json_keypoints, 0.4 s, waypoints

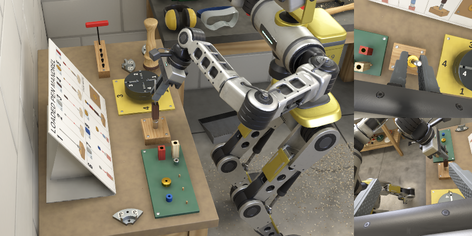R 419 -126 391, -14 83 -54, 99 9 -11, 110. L 500 80 165, 48 -5 -87, -10 -100 0, 17. Base. Camera 819 1247 1146, -24 -71 -66, -96 29 3
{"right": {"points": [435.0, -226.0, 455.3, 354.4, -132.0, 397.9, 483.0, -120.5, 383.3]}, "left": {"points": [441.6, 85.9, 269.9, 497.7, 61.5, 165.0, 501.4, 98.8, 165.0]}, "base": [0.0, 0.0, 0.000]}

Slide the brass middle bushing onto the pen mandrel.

{"right": {"points": [434.9, -226.0, 455.3, 354.3, -132.0, 397.9, 483.0, -120.5, 383.3]}, "left": {"points": [441.6, 86.0, 255.0, 498.5, 70.1, 150.1, 500.5, 90.3, 150.1]}, "base": [-0.2, 0.0, 0.000]}
